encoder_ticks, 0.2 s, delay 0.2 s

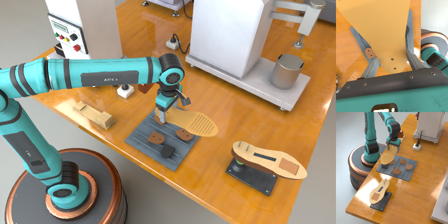R joints -28 -9 107 0 82 -133, 506 236 199, -1 1 -100, -34 -94 0, 74. Base. Camera 662 -421 1001, -15 63 -76, 97 25 1
1733,1947,3262,2053,2983,540,74,0,0,2048

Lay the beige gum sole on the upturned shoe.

1817,2068,3118,2046,3002,457,64,0,0,2048
